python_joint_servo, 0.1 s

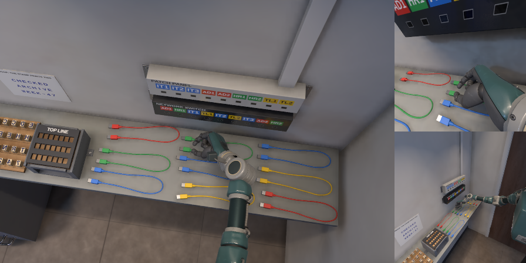R joints 38 37 -31 55 96 -48 -7, 669 -228 897, 0 71 -70, 100 0 0, 3, tips 16 33 122, 17 58 123, 6 44 73, -10 40 65, -22 39 59. Torso joints 790. Base. Camera 245 -295 2076, 38 5 -93, 14 -99 0
arm.servo_j([0.662, 0.638, -0.537, 0.962, 1.678, -0.844, -0.125])
arm.gripper.move(0.003)
arm.move_thumb(0.016, 0.033, 0.122)
arm.move_index(0.017, 0.058, 0.123)
arm.move_middle(0.006, 0.044, 0.073)
arm.move_ring(-0.010, 0.040, 0.065)
arm.move_little(-0.022, 0.039, 0.059)
torso.move(0.790)
base.move(0.000, 0.000, 0.000)

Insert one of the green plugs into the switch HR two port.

arm.servo_j([0.664, 0.639, -0.537, 0.956, 1.676, -0.846, -0.130])
arm.gripper.move(0.014)
arm.move_thumb(0.015, 0.026, 0.124)
arm.move_index(0.015, 0.067, 0.125)
arm.move_middle(0.006, 0.043, 0.073)
arm.move_ring(-0.010, 0.040, 0.066)
arm.move_little(-0.021, 0.039, 0.060)
